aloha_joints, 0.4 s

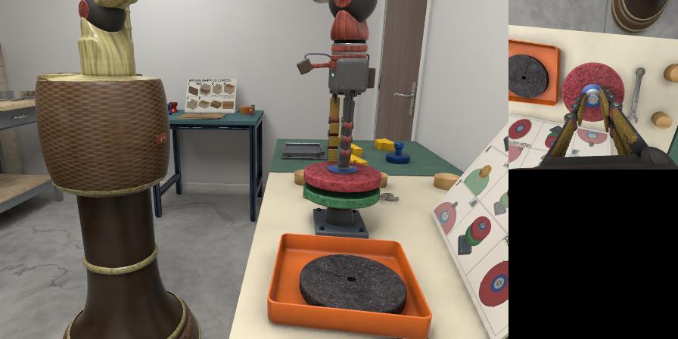R joints 22 59 15 47 0 59 -39, 771 -297 154, -1 1 -100, -28 96 1, 28. Torso joints 383. Camera 800 -1010 324, -27 92 -28, 96 28 0
[0.384, 1.023, 0.266, 0.819, 0.004, 1.037, -0.674, 0.22, 0.383]

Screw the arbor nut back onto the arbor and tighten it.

[0.385, 1.032, 0.261, 0.810, 0.003, 1.044, -1.543, 0.22, 0.383]
